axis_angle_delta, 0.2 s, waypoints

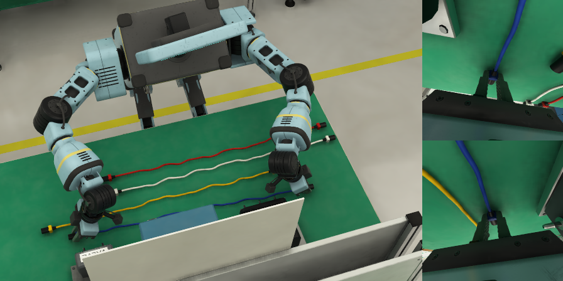R 649 -455 16, -3 -47 -88, 100 -6 0, 18. L 693 283 16, 2 48 -88, -100 6 1, 18. Base. Camera 1550 -324 1712, -54 18 -82, 29 96 1

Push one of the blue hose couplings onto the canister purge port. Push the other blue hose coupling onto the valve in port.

right position: 0.0 0.0 0.5; rotation: 0.00 0.01 1.00 1.0; gripper: 0.0
left position: 0.0 0.0 0.7; rotation: -0.01 0.00 -1.00 0.7; gripper: 0.0
base: 0.0 0.0 0.0
